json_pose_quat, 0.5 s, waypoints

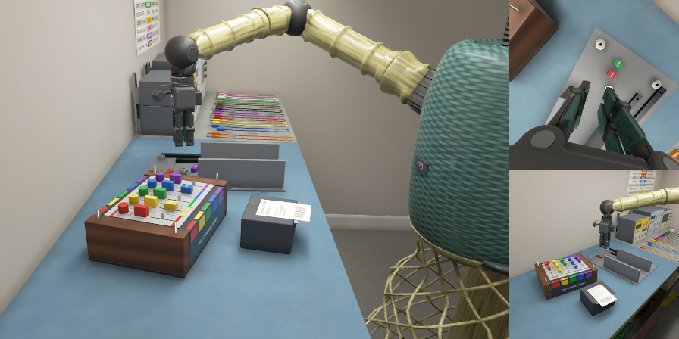R 772 -251 131, 0 0 -100, 21 -98 0, 25. Base. Camera 708 902 511, -11 -92 -38, -99 10 4
{"arm": {"position": [0.772, -0.251, 0.131], "rotation": [0.002, -0.994, -0.107, -0.001], "gripper": 0.025}, "base": [0.000, 0.000, 0.000]}

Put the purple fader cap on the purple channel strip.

{"arm": {"position": [0.775, -0.294, 0.054], "rotation": [-0.001, -0.989, -0.148, -0.002]}}
